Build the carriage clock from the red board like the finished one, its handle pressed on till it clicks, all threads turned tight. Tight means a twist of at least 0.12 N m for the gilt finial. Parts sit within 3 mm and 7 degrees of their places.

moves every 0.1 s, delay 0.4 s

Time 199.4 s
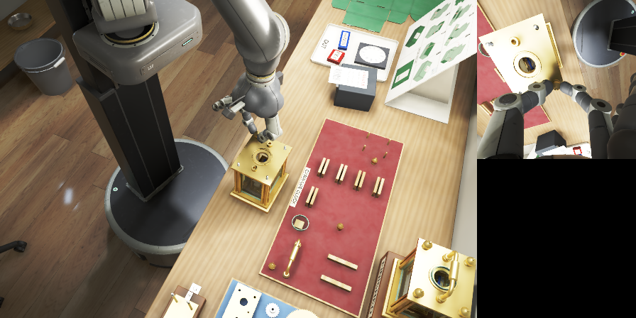C556 R508676391500600500445500584009t500483675i530619662m500515678r470617663e448531412

R500499500500551500500i500492505r500495503
R500499500500551500500i500493504r500494504
R500499500500551500500i500493504r500495503
R500499500500550500500
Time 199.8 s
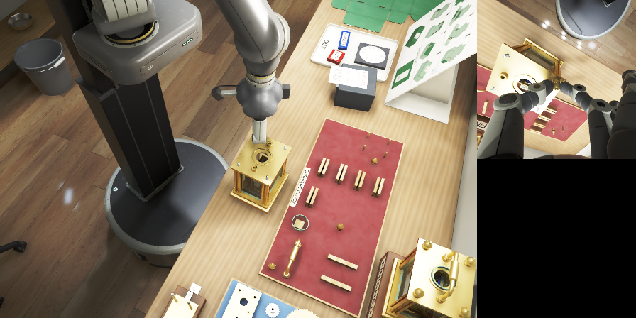C556 R508676391500600500519500598009t500483675i530610669m500515678r470608670e451530417

R500499500500550500500i500495502
R500499500500551500500
R500499501500551500500i500497501r500499500
R500499501500551500500i500496502
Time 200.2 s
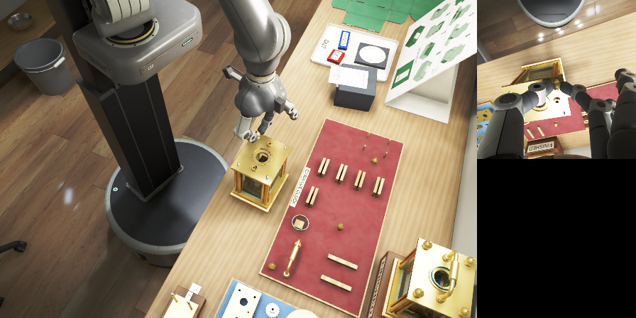C556 R508676391500600500578500563009t500483675i530602673m500515678r470603673e453529420

R500499500500550500500
R500499500500550500500r500497501
R500499501500547500500t500513495i500499500m500478491
R500499501500532499500t500505498i500501499m500492497r500499500
